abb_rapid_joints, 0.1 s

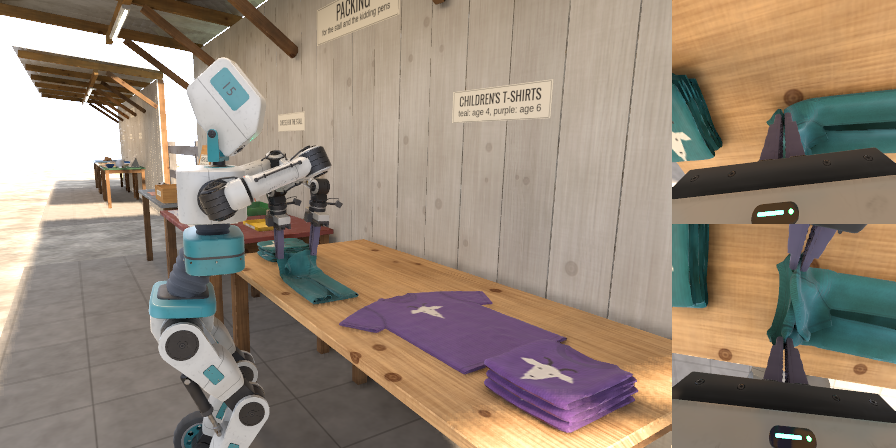R joints 111 -1 -105 113 -80 63 100, 284 87 85, 4 12 -99, 18 -98 -11, 5. L joints 109 24 -113 100 -72 80 79, 419 107 84, -9 9 -99, 16 -98 -11, 5. Torso joints 294. Base. Camera -36 -1586 506, 30 94 -18, 95 -31 0
T_ROB_R: MoveAbsJ [111.4,-0.6,-104.8,112.8,-79.8,62.7,99.6], vmax, fine, tool0;
T_ROB_R: g_MoveTo 4.8;
T_ROB_L: MoveAbsJ [108.6,23.6,-112.7,99.8,-71.7,79.8,79.4], vmax, fine, tool0;
T_ROB_L: g_MoveTo 5.2;
Set_torso [293.7];
Set_base [0.0,0.0,0.0];

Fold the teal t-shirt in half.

T_ROB_R: MoveAbsJ [112.8,6.2,-103.2,117.4,-78.6,62.8,98.1], vmax, fine, tool0;
T_ROB_R: g_MoveTo 2.2;
T_ROB_L: MoveAbsJ [109.8,18.3,-110.9,95.4,-69.1,83.4,80.3], vmax, fine, tool0;
T_ROB_L: g_MoveTo 3.0;
Set_base [-0.1,0.0,0.0];
